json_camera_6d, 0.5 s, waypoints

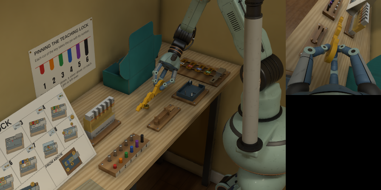R 64 -38 1782, -44 88 -17, -83 -33 46, 5, tips 0 -16 146, 7 5 144, -3 6 145. Base. Camera 1101, 0 -82 -57
{"arm": {"position": [0.064, -0.038, 1.782], "rotation": [-0.347, -0.348, -0.871, -0.826, -0.327, 0.460], "gripper": 0.005, "thumb": [0.000, -0.016, 0.146], "index": [0.007, 0.005, 0.144], "middle": [-0.003, 0.006, 0.145]}, "base": [0.000, 0.000, 0.000]}

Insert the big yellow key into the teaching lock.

{"arm": {"position": [-0.013, -0.040, 1.835], "rotation": [-0.323, -0.369, -0.871, -0.818, -0.353, 0.453], "gripper": 0.023, "thumb": [0.000, 0.011, 0.130], "index": [-0.019, -0.011, 0.121], "middle": [0.024, -0.014, 0.119]}, "base": [0.000, 0.000, 0.000]}
